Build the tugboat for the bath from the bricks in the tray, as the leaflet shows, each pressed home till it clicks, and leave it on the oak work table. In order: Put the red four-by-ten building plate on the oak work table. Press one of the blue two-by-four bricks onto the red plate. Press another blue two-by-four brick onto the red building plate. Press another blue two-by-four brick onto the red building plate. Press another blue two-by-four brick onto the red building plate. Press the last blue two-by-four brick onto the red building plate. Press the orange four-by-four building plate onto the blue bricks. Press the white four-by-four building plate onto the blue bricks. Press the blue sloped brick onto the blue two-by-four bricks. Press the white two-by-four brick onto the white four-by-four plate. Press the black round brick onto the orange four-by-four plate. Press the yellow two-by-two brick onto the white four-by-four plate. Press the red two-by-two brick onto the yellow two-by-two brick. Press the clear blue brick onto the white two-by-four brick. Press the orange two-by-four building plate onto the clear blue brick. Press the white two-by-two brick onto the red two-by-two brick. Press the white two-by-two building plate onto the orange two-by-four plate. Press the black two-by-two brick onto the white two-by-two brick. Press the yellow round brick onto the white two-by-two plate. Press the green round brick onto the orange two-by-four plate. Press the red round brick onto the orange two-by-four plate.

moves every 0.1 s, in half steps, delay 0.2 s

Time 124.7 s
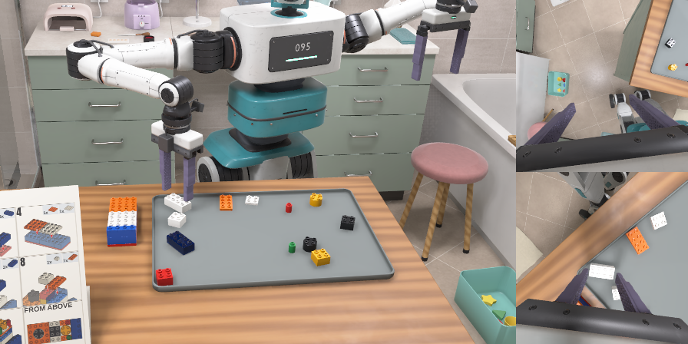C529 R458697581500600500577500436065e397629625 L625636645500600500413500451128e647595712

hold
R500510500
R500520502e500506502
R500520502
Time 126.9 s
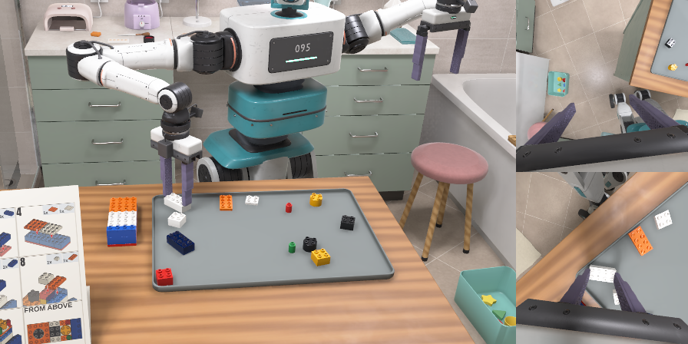C529 R458701581500600500577499436056e397629625 L625636645500600500413500451128e647596712

R498450496502524502500
R494462492502544502500
R487472485500552500500
R481480479500554500500
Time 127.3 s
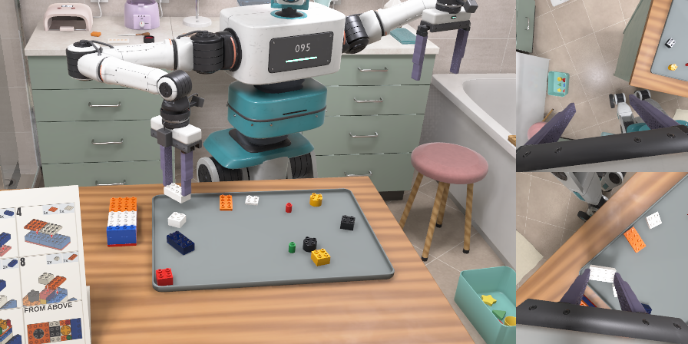C529 R458691580500600500564500423056e397629624 L625636645500600500413500451128e647596712

R477484477500554500500
R477488475500554500500e500506500 Le502500500
R477490473500552500500e502510498
R477492473498552500500e502504498
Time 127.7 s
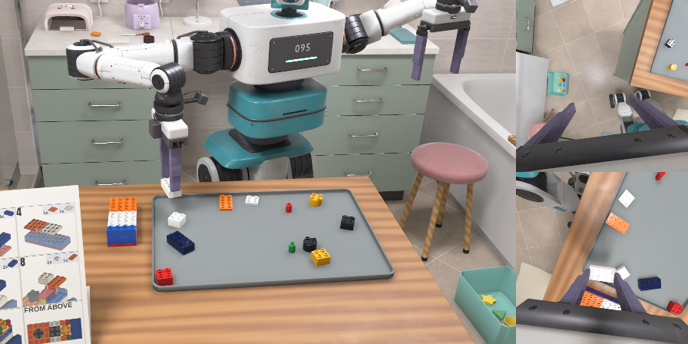C529 R453687576500600500532500405056e397630625 L625636645500600500413500451128e647596712

R477494473498554502500
R475494473500554502500
R475496473500552500500
R477496473498552500500
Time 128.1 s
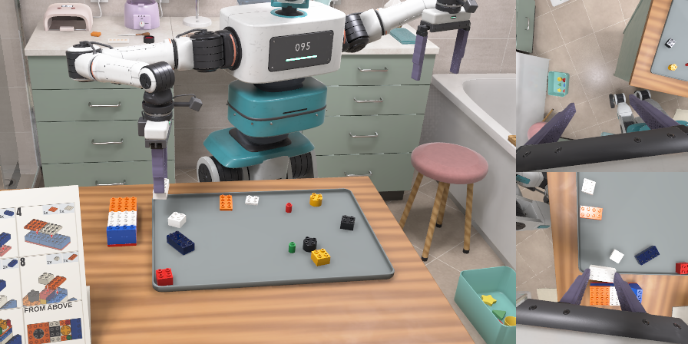C529 R448685570500600500491500400056e397630624 L624636645500600500413500451128e647596712

R477496473498554500500
R475498473500554500500
R475500473500552500500
R477500473500552500500
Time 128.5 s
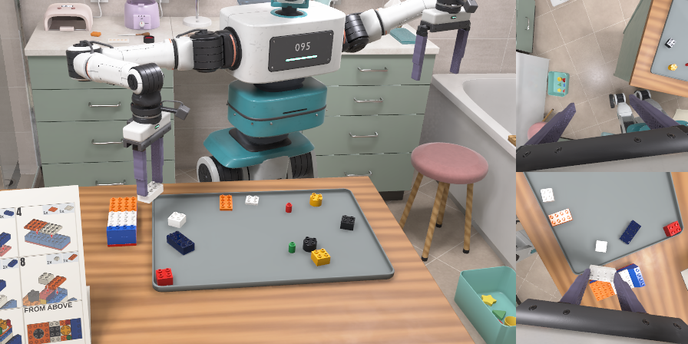C529 R442685563500600500447500415056e398629623 L625636645500600500413500451128e647596712

R477498473500554500500
R475500473498554502500
R475502473498552502500
R477502473500552500500
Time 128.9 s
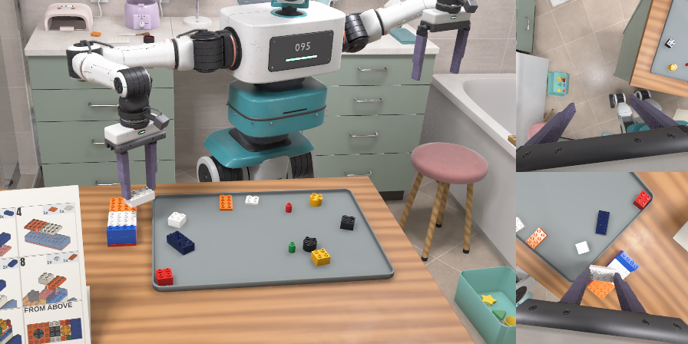C529 R436685557500600500417500444056e398628621 L625636645500600500413500451128e647596712

R477504473500552500500e505504490
R477508475500550500500e506504492
R483514481498530500500e506500494
R491516488e504498496
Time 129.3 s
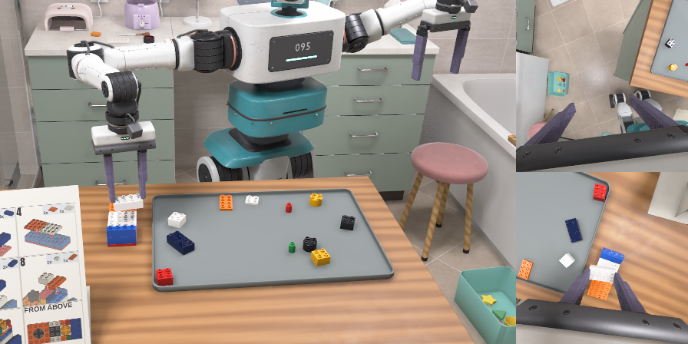C529 R431686551500600500402500481056e399629619 L625636645500600500413500451128e647596712

R496510496e502500498
R500504498500500500500e502500498
R500500500e502500498
Re500502500
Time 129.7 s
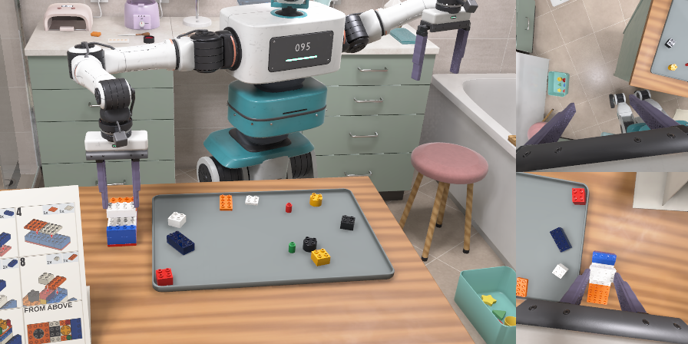C529 R430688550500600500401500485056e400628618 L625636645500600500413500451128e647596712

hold
hold
hold
hold
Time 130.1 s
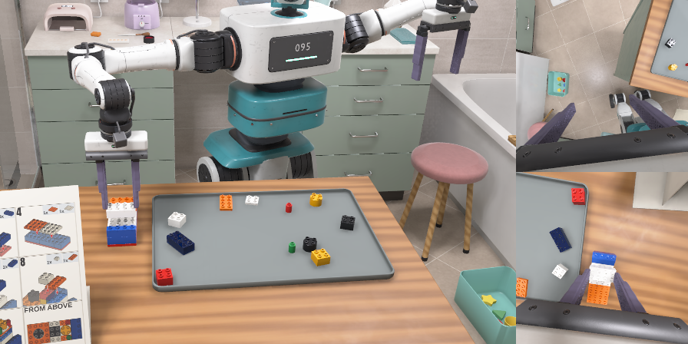C529 R430688550500600500401500485056e400629618 L625636645500600500413500451128e647596712

R500506502
R500510504
R498514502
R498516500
R500512500
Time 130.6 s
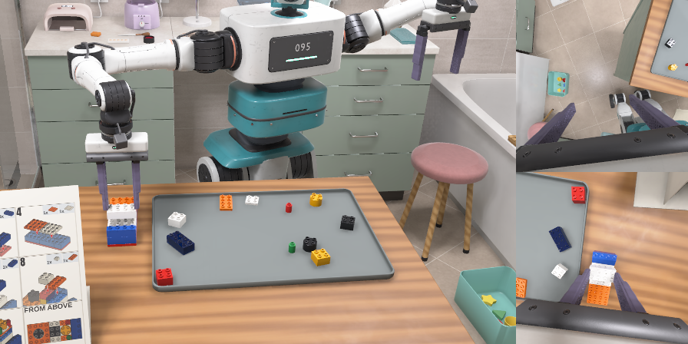C529 R430690550500600500401500485056e399629619 L625636645500600500413500451128e647596712

R500510498
R500508498
R500506500
R500506500
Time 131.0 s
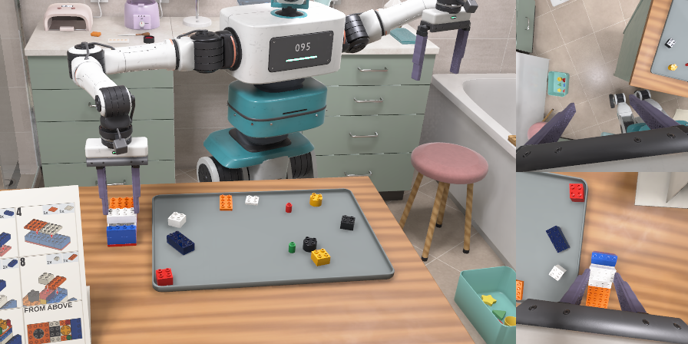C529 R430692550500600500401500485056e399629619 L625636645500600500413500451128e647596712

R500508500
R500514500
R500522500
R500530500
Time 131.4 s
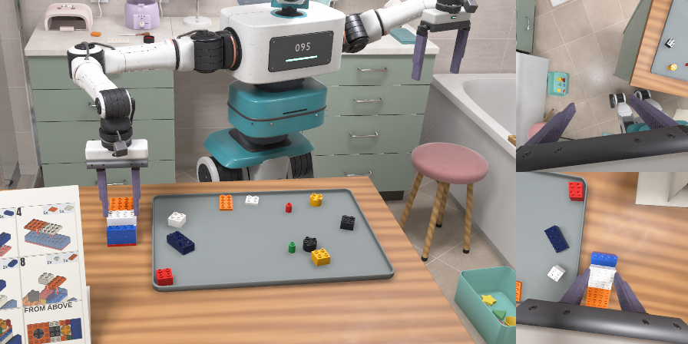C529 R430693550500600499401500485056e399629619 L625636645500600500413500451128e647596712

R500534500
R500532500
R500528500
R500516500
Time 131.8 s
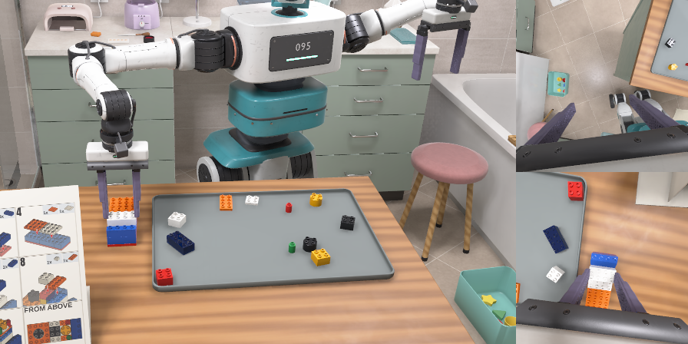C529 R430694550500600499401500485057e399628619 L625636646500600499413500451128e647596712

R500502500
R500500500
hold
hold
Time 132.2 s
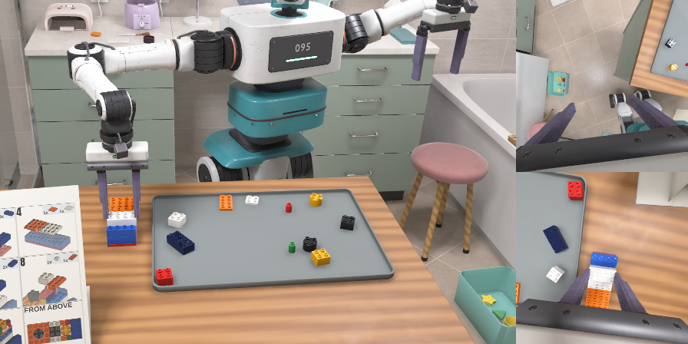C529 R430694550500600499401500485056e399629619 L625636645500600500413500451128e647596712

hold
hold
R500498500502500500510
R500498500502500500509
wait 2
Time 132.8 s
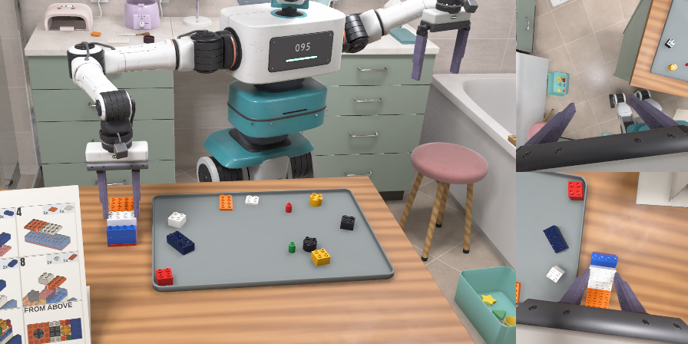C529 R430694550500600500401500485066e399628619 L624636645500600500413500451128e647596712

hold
hold
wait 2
R500492500
R506484500
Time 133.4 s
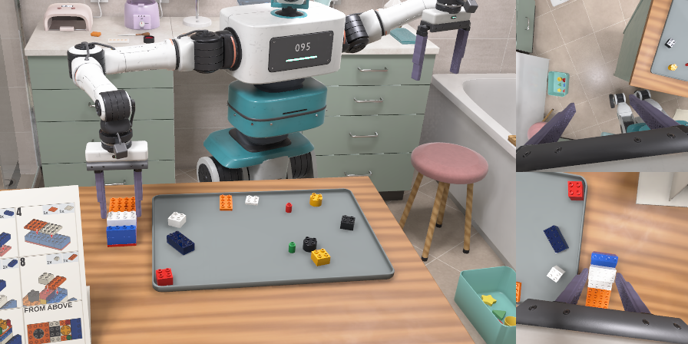C529 R430694550500600500401500485065e400628619 L625636645500600500413500451128e647596712

R530474498500504500500
R558468495500508500478
R582480494500510500500
R598498493500512500500
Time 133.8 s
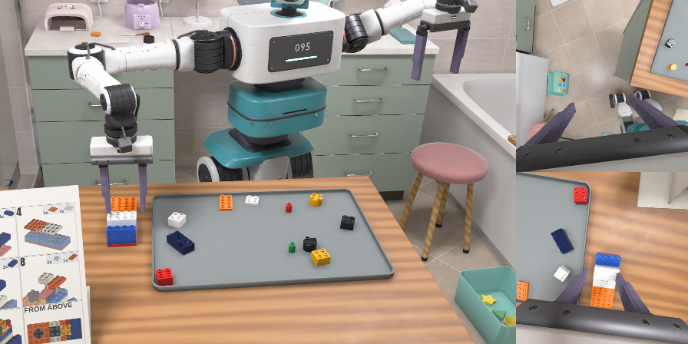C529 R439688549500600500401500489065e401628615 L624636645500600500413500451128e647596712

R604506491500512500500
R604506491500510500500
R604506491500510498500e547494442
R604506491500512498500e551490443
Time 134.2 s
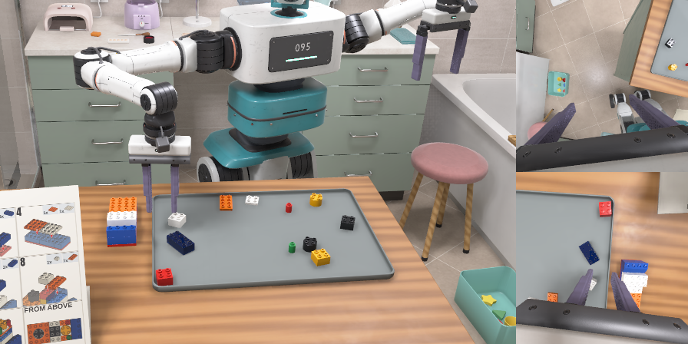C529 R459689548499600500400499497043e409627603 L625636645500600500413500451128e647596712

R604506491500512498500e557490443
R604508493500510500500e561492445
R606506491498510500500
R606506491500512498500
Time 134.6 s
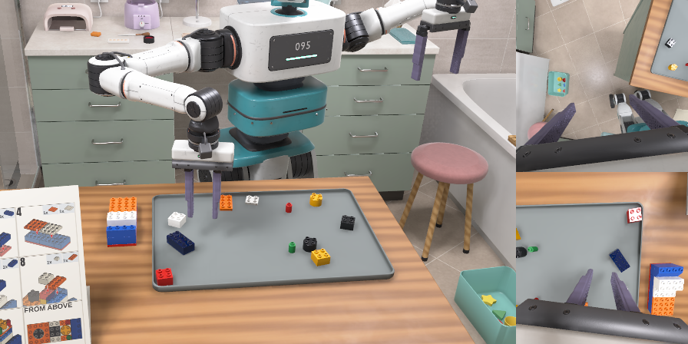C529 R482691546500600500400500505043e422625589 L625636645500600500413500451128e647596712

R604506493500512498500
R604506493500510500500
R604506491500510500500
R604506491498510498500
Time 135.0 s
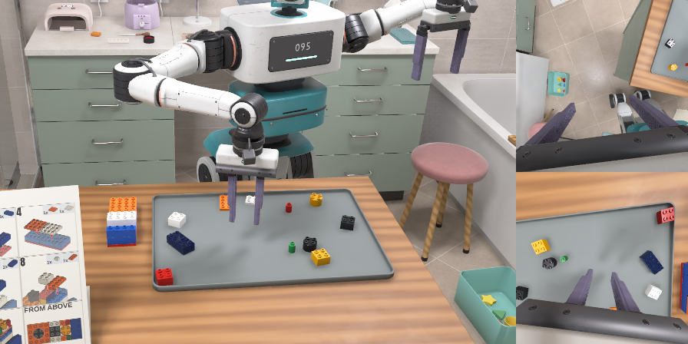C529 R506692544500600501401499514043e440625578 L624636645500600500413500451128e647596712

R600506491498510498500
R594508493500510498500
R580510494500510498500
R562514495498506500500
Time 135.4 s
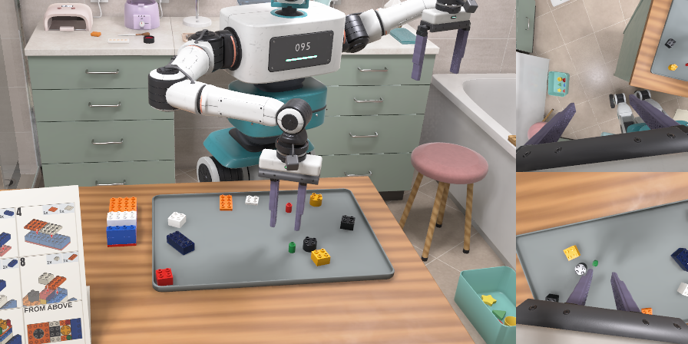C529 R528693542500600501402500522043e460626573 L625636645500600500413500451128e647596712

R538516496498502500500
R518518497
hold
R500504500
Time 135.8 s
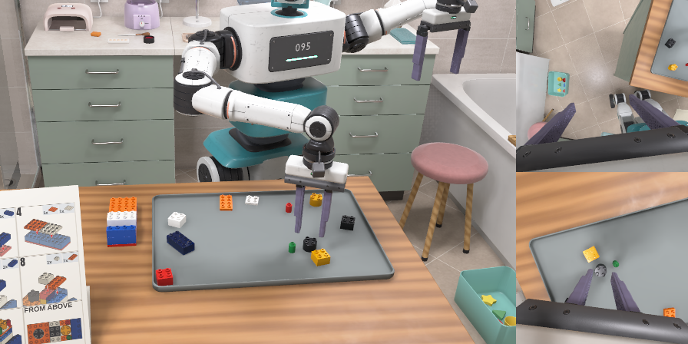C529 R538697541500600500403500525043e469627572 L625636645500600500413500451128e647596712

R500500500
hold
hold
R500518500500502500500
R500534498
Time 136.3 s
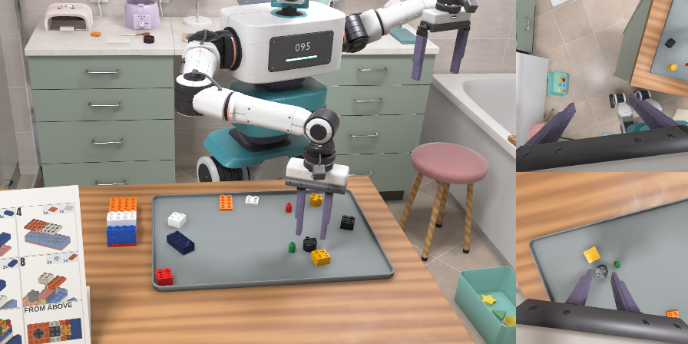C529 R538697541500600500403500525043e469628572 L625636645500600500413500451128e647596712

R500534498
R502524500
R500514502
hold
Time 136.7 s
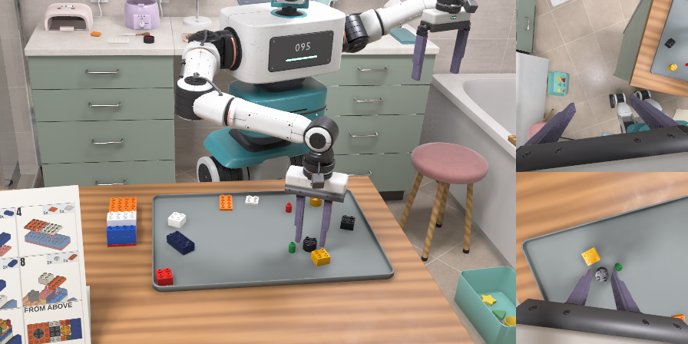C529 R538704541500600500403500526043e470631572 L625636645500600500413500451128e647596712

hold
R500500498500500500460
R500500498500500500460
R500500500500500500460
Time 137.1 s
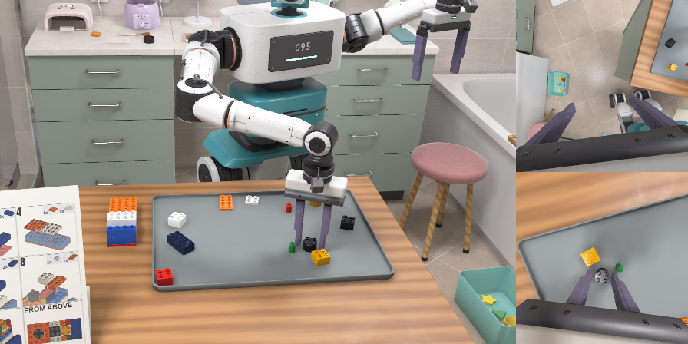C529 R538705541500600500403500526043e470631572 L625636645500600500413500451128e647596712

hold
R500500500500500500490
R500500500500500500490
R500500500500500500490
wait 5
R500472500
R496446500
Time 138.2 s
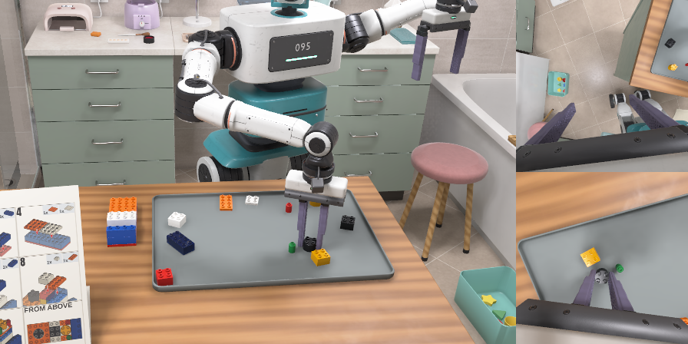C529 R538705541500600500403500526030e470631572 L625636645500600500413500451128e647596712

R474442507500498500500e472466501
R449454515500494500500
R425470520500490500500
R409486525502490500500
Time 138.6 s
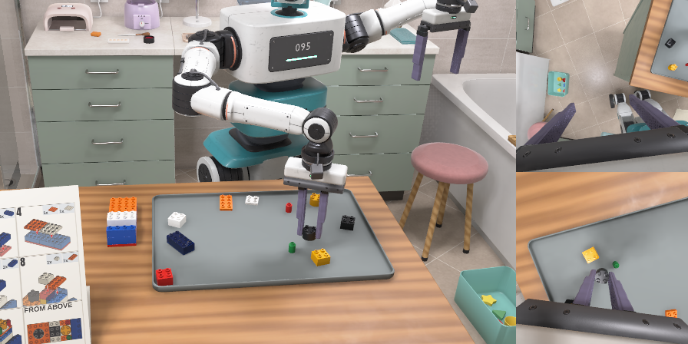C529 R532693542500600499403500524030e463625572 L625636645500600500413500451128e647596712

R403492525502490500500
R401494525502490502500
R401496525502490502500
R403496525502490502500
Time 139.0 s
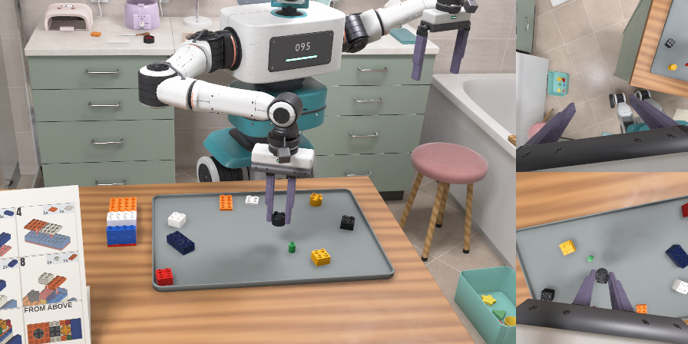C529 R511691548501600499401501516030e441625578 L624636645500600500413500451128e647596712

R403494525502490500500
R403492525502490500500
R403494525500490502500
R403494525500490502500
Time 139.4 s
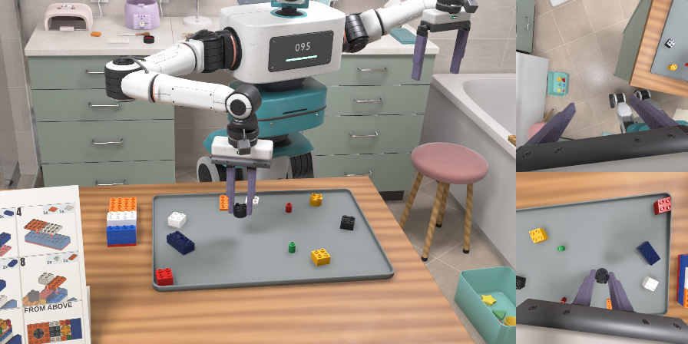C529 R489689553501600500400501508030e422626589 L624636645500600500413500451128e647596712

R403494525502490502500
R403494525502488502500
R403494525500490500500
R401494525500490500500
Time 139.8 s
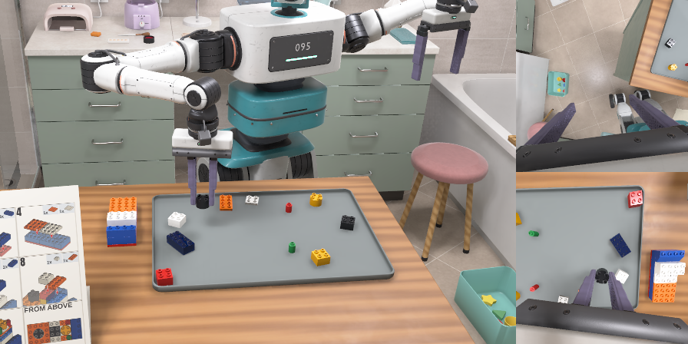C529 R467688559500600500400500499030e408627604 L624636645500600500413500451128e647596712

R401496527500490502500
R403496525500490502500e470514578
R407498523500490502500e475516569
R413500522502490500500e481512563
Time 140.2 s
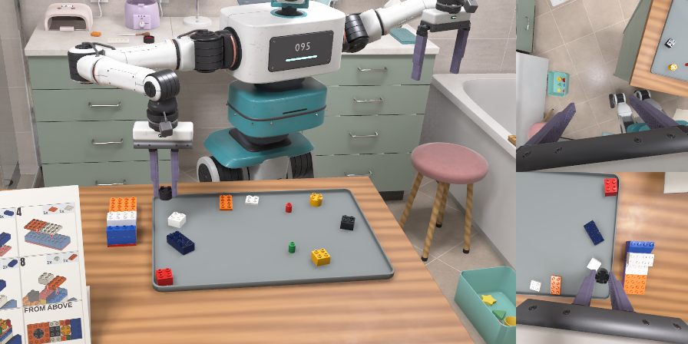C529 R448687564500600500400500493030e398629623 L624636645500600500413500451128e647596712

R427506520502492500500
R445510515500496502500
R466514508500498502500
R484516503
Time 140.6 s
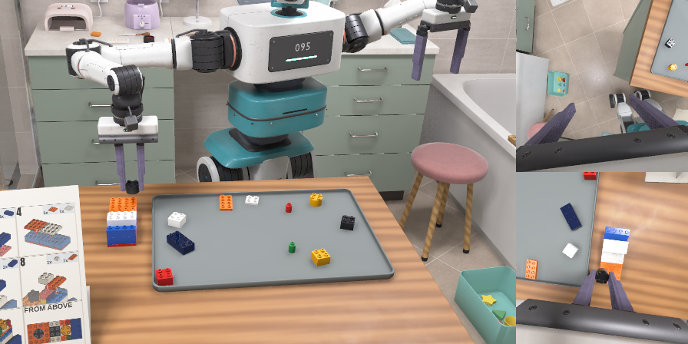C529 R430688569501600500401501486030e394631635 L624636645500600500413500451128e647596712

R494510500
hold
hold
hold
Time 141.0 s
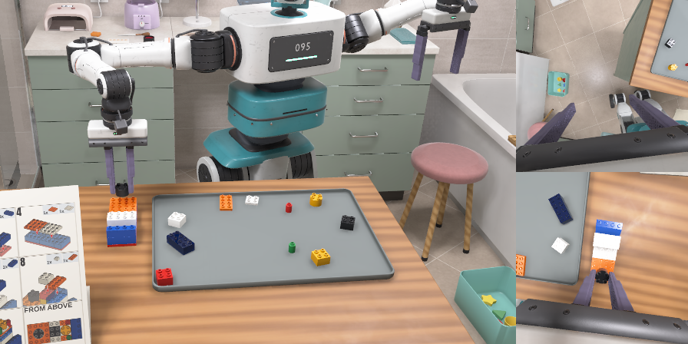C529 R427690570500600500401500486030e394631637 L625636645500600500413500451128e647596712

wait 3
R500506500500498500500
R500512500
R500520500
R500524500
R500520500
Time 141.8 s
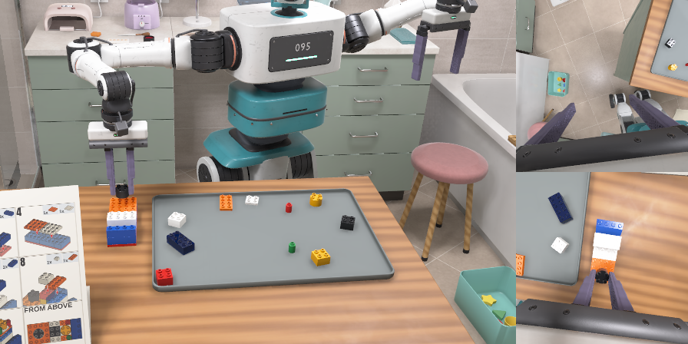C529 R427693570500600500401500485030e394631637 L625636645500600500413500451128e647596712

R500512500
R500506498
R500506500
R500508500
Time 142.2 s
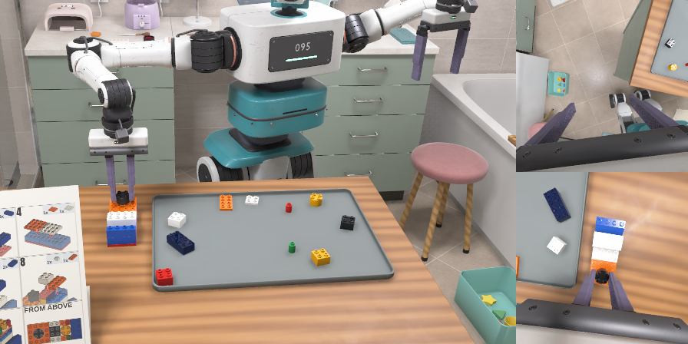C529 R427696570500600500401500485030e394630637 L624636645500600500413500451128e647596712

R500508500
R500512500
R500518500
R500522500e500510502
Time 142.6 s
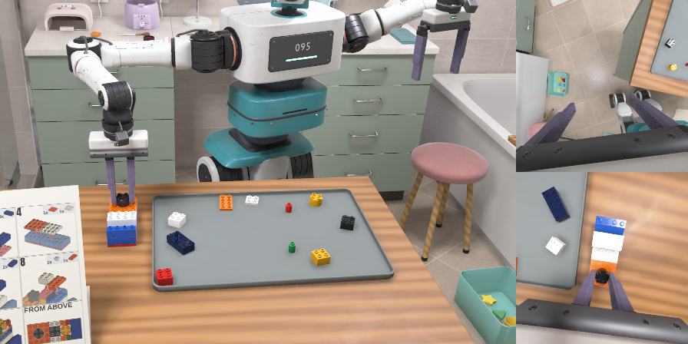C529 R427697569500600500401500485030e394630637 L625636645500600500413500451128e647596712

R500524500e500508500
R500526500
R500524500
R500514500
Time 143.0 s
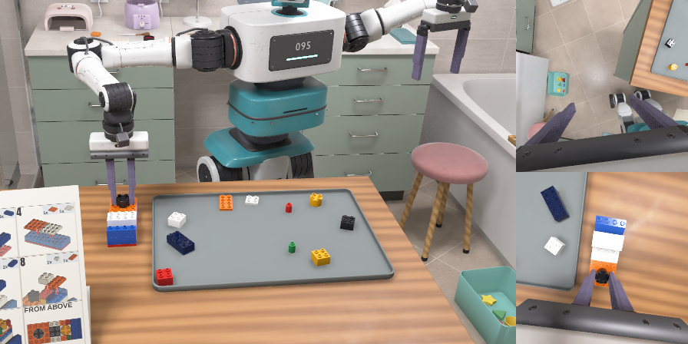C529 R427698569500600500401500485030e394631637 L625636646500600500413500451128e647596712

R500504502
R500502502
hold
hold
